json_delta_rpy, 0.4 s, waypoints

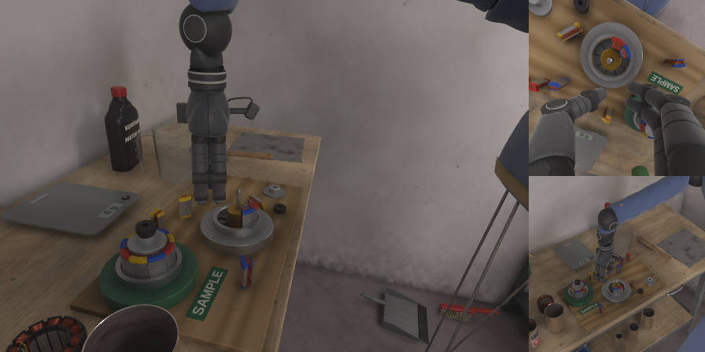R 710 102 127, -2 0 -100, -42 91 0, 33, tips 0 -29 176, 15 27 178, -15 27 178. Camera 494 572 399, 21 -88 -43, -96 -27 7

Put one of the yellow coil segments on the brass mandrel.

{"arm": {"position": {"x": 53.2, "y": 8.6, "z": -0.4}, "rotation": {"roll": 0.1, "pitch": -0.5, "yaw": -47.2}, "thumb": {"thumb_x": 0.0, "thumb_y": -0.1, "thumb_z": 0.0}, "index": {"index_x": 0.0, "index_y": -0.4, "index_z": -0.1}, "middle": {"middle_x": 0.0, "middle_y": 0.6, "middle_z": 0.2}}}
